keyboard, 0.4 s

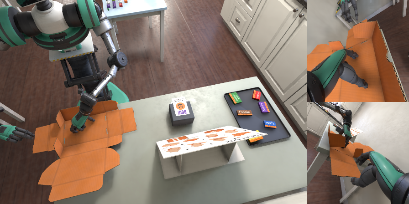R -709 881 324, 54 83 -13, 81 -55 -18, 52, tips 15 14 124, 24 80 126, 6 80 126, -10 40 66, -21 39 59. L -429 909 400, 3 100 -1, 83 -2 55, 95, tips 15 7 124, 23 -101 125, 6 -103 126, -10 -40 66, -21 -39 59. Base. Camera 927, -3 86 52, 100 4 0

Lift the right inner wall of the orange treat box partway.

R> d3 f39 w1 x1 L> x15 middle -1 1 0
